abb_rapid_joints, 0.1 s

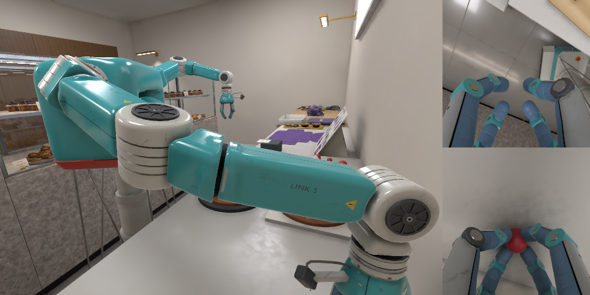R joints 53 56 -53 42 79 -77 -48, 530 -554 874, 0 -1 -100, 75 67 -1, 18, tips 0 -16 123, 16 0 124, 0 15 123, -15 0 123. L joints 98 95 -108 104 -74 73 -22, 403 480 1058, -1 -1 -100, 72 -70 0, 26, tips 0 19 123, 20 0 123, 0 -20 123, -19 0 123. Torso joints 517. Base. Camera 338 -774 1224, 2 96 -27, 100 -3 -5
T_ROB_R: MoveAbsJ [52.7,55.6,-53.0,41.8,79.4,-77.2,-48.3], vmax, fine, tool0;
T_ROB_R: g_MoveTo 17.5;
T_ROB_R: Set_thumb [0.0,-15.6,122.9];
T_ROB_R: Set_index [16.2,0.0,123.5];
T_ROB_R: Set_middle [0.0,15.3,123.0];
T_ROB_R: Set_ring [-14.7,0.0,123.5];
T_ROB_L: MoveAbsJ [98.4,95.0,-107.6,103.7,-74.0,73.4,-22.2], vmax, fine, tool0;
T_ROB_L: g_MoveTo 25.7;
T_ROB_L: Set_thumb [0.0,19.2,123.2];
T_ROB_L: Set_index [19.7,0.0,123.3];
T_ROB_L: Set_middle [0.0,-19.8,122.9];
T_ROB_L: Set_ring [-19.1,0.0,122.7];
Set_torso [516.7];
Set_base [0.0,0.0,0.0];

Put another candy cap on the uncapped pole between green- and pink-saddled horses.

T_ROB_R: MoveAbsJ [52.3,58.8,-52.4,50.4,79.3,-79.6,-42.8], vmax, fine, tool0;
T_ROB_R: g_MoveTo 2.5;
T_ROB_R: Set_thumb [0.0,-6.8,118.8];
T_ROB_R: Set_index [1.0,0.0,116.6];
T_ROB_R: Set_middle [0.0,3.0,116.7];
T_ROB_R: Set_ring [0.6,0.0,115.7];
T_ROB_L: g_MoveTo 25.8;
T_ROB_L: Set_thumb [0.0,19.3,123.2];
T_ROB_L: Set_index [19.6,0.0,123.0];
T_ROB_L: Set_middle [0.0,-19.9,122.9];
T_ROB_L: Set_ring [-19.7,0.0,122.2];
